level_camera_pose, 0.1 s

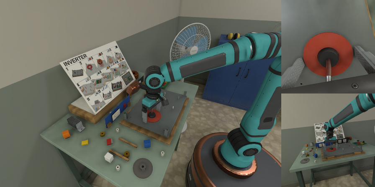R 55 521 543, -1 100 0, -66 -1 -75, 106. Base. Camera 1385, -1 58 82, 100 1 0
R514630386499600500434499425106 B500500500

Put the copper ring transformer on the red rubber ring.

R513625387500600500432500427106
